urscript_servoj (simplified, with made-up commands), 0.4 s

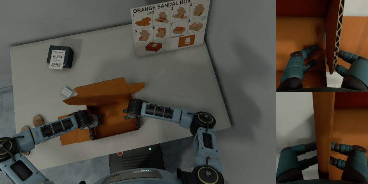R joints 45 24 -78 99 48 -88 -24, 378 -39 18, 0 0 -100, -10 100 0, 3, tips 19 -8 105, 19 11 105, -19 11 105, -19 -8 105. L joints 76 53 -115 117 64 -63 -12, 354 197 22, 0 0 -100, -11 99 0, 26, tips 18 26 116, 19 -17 132, -19 -20 119, -19 20 119. Torso joints 721. Base. Camera 251 -38 1118, 22 -3 -98, -13 -99 0
right: servoj([0.7812, 0.4138, -1.3605, 1.7268, 0.8458, -1.5377, -0.4242])
right: rq_move(249)
right: set_thumb([0.019, -0.008, 0.105])
right: set_index([0.019, 0.011, 0.105])
right: set_middle([-0.019, 0.011, 0.105])
right: set_ring([-0.019, -0.008, 0.105])
left: servoj([1.3329, 0.9333, -2.0129, 2.0451, 1.1111, -1.0928, -0.2019])
left: rq_move(196)
left: set_thumb([0.018, 0.026, 0.116])
left: set_index([0.019, -0.017, 0.132])
left: set_middle([-0.019, -0.020, 0.119])
left: set_ring([-0.019, 0.020, 0.119])
set_torso([0.721])
set_base([0.000, 0.000, 0.0000])

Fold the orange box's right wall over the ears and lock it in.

right: servoj([0.7825, 0.4237, -1.3591, 1.7294, 0.8510, -1.5394, -0.4320])
right: rq_move(255)
right: set_thumb([0.019, 0.002, 0.094])
right: set_index([0.019, -0.001, 0.098])
right: set_middle([-0.019, -0.002, 0.096])
right: set_ring([-0.019, 0.008, 0.087])
left: servoj([1.5239, 1.1179, -1.9341, 2.2505, 1.2992, -1.2334, -0.2872])
left: rq_move(98)
left: set_thumb([0.019, 0.030, 0.114])
left: set_index([0.019, -0.055, 0.132])
left: set_middle([-0.019, -0.030, 0.114])
left: set_ring([-0.019, 0.029, 0.114])
set_base([0.000, 0.000, 0.0001])
